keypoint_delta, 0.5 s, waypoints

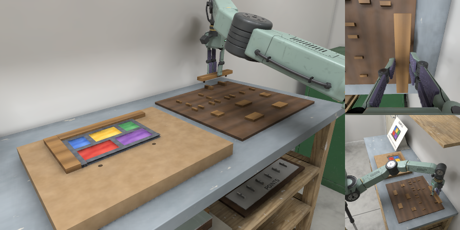R 167 231 1007, -1 100 2, -63 -2 78, 29. Base. Camera 313, -1 39 92, 100 3 0

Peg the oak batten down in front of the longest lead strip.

R477470381458498568472477549 B500500500
